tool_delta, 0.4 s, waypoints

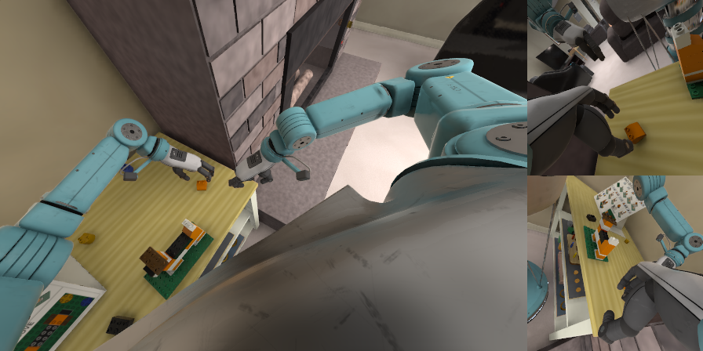R -33 473 218, 0 100 0, -98 0 -20, 30, tips 16 16 107, 16 78 108, 6 43 74. L -220 521 268, 0 100 0, -100 0 -4, 55, tips 15 -12 124, 24 -82 125, 6 -82 125. Base. Camera 1304, 0 88 47, 100 0 0

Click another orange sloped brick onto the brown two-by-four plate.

R500500500500500500501t500500500i500501500m500500500 L500500505500500500501t500500500i501499500m500500500 B500500500
